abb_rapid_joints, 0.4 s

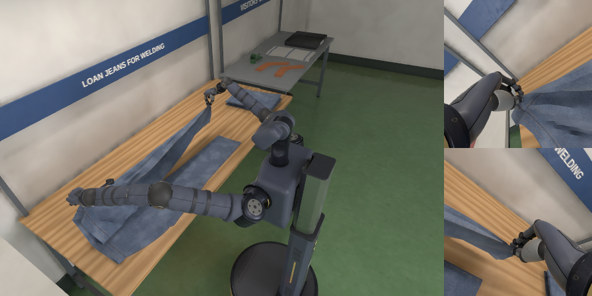R joints 78 45 -39 58 57 -73 0, 721 -452 254, 16 0 -99, 99 0 16, 0, tips 17 38 125, 25 49 125, 6 47 125, -10 43 56, -22 41 51. L joints -56 146 7 50 15 22 131, 755 492 229, 33 0 -95, -95 0 -33, 0, tips 17 -49 124, 24 -61 125, 4 -33 117, -10 -43 56, -22 -42 51. Torso joints 622. Base. Camera -240 824 1184, 44 -64 -63, -84 -54 -4
T_ROB_R: MoveAbsJ [78.2,45.0,-39.1,57.7,56.6,-72.9,0.0], vmax, fine, tool0;
T_ROB_R: g_MoveTo 0.0;
T_ROB_R: Set_thumb [16.5,38.3,125.1];
T_ROB_R: Set_index [25.1,48.7,125.3];
T_ROB_R: Set_middle [5.7,47.3,124.8];
T_ROB_R: Set_ring [-10.0,43.2,55.7];
T_ROB_R: Set_little [-21.7,41.5,50.6];
T_ROB_L: MoveAbsJ [-56.0,145.5,7.1,50.4,15.1,22.3,131.2], vmax, fine, tool0;
T_ROB_L: g_MoveTo 0.0;
T_ROB_L: Set_thumb [17.0,-48.5,123.6];
T_ROB_L: Set_index [23.6,-61.1,124.9];
T_ROB_L: Set_middle [4.4,-33.1,116.9];
T_ROB_L: Set_ring [-10.4,-43.4,55.7];
T_ROB_L: Set_little [-21.8,-41.6,51.1];
Set_torso [622.1];
Set_base [0.0,0.0,0.0];

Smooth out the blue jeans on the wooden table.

T_ROB_R: MoveAbsJ [78.8,44.4,-38.9,56.4,56.5,-72.2,-0.9], vmax, fine, tool0;
T_ROB_R: Set_thumb [20.5,76.5,103.7];
T_ROB_R: Set_index [17.0,30.1,115.5];
T_ROB_R: Set_middle [4.5,31.9,113.9];
T_ROB_R: Set_ring [-10.1,43.5,55.5];
T_ROB_R: Set_little [-21.0,40.6,51.4];
T_ROB_L: MoveAbsJ [-57.2,145.6,8.0,48.5,15.4,22.6,130.8], vmax, fine, tool0;
T_ROB_L: Set_thumb [20.0,-80.1,105.3];
T_ROB_L: Set_index [20.7,-43.5,118.2];
T_ROB_L: Set_middle [3.5,-31.1,116.0];
T_ROB_L: Set_ring [-10.6,-43.1,55.6];
T_ROB_L: Set_little [-21.1,-40.8,51.8];
Set_base [-0.2,0.0,0.0];
